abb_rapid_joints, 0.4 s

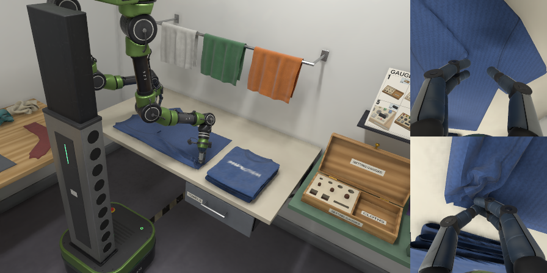R joints 29 0 76 -32 -100 -53, 332 -421 822, 0 0 -100, 91 42 0, 0, tips 0 1 143, 12 1 145, -12 5 148. L joints -20 9 78 -21 -53 -145, 563 77 903, -1 0 -100, 99 12 -1, 29, tips 0 24 146, 12 -22 147, -12 -23 147. Torso joints 801. Base. Camera -868 -1091 1854, 74 41 -53, 53 -85 8
T_ROB_R: MoveAbsJ [28.6,-0.4,76.0,-31.5,-100.3,-52.5], vmax, fine, tool0;
T_ROB_R: g_MoveTo 0.0;
T_ROB_R: Set_thumb [0.0,0.9,143.1];
T_ROB_R: Set_index [11.5,0.5,144.5];
T_ROB_R: Set_middle [-11.5,4.6,148.0];
T_ROB_L: MoveAbsJ [-20.2,9.4,78.1,-21.1,-52.9,-145.5], vmax, fine, tool0;
T_ROB_L: g_MoveTo 29.4;
T_ROB_L: Set_thumb [0.0,23.8,145.9];
T_ROB_L: Set_index [11.5,-22.5,146.5];
T_ROB_L: Set_middle [-11.5,-22.9,146.6];
Set_torso [801.4];
Set_base [0.0,0.0,0.0];

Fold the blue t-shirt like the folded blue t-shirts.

T_ROB_R: MoveAbsJ [28.4,-0.5,76.2,-31.4,-100.4,-52.4], vmax, fine, tool0;
T_ROB_R: Set_thumb [0.0,25.4,126.0];
T_ROB_R: Set_index [11.5,-18.2,133.3];
T_ROB_R: Set_middle [-11.5,-22.2,132.1];
T_ROB_L: g_MoveTo 29.8;
T_ROB_L: Set_thumb [0.0,23.5,145.1];
T_ROB_L: Set_index [11.5,-22.2,146.4];
T_ROB_L: Set_middle [-11.5,-22.6,146.6];
